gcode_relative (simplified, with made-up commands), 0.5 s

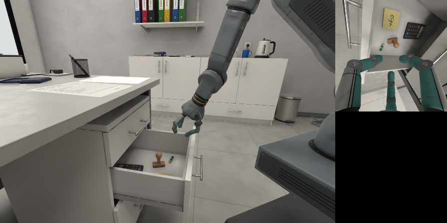R 463 299 228, 36 26 -89, 66 61 44, 44, tips 0 -31 147, 26 15 146, -26 15 146. Camera -91 606 528, 87 -38 -33, -39 -92 1

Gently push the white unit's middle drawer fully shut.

G91 G1 X-68.0 Y-70.9 Z-38.6 A-2.8 B3.0 C2.7 S44.8
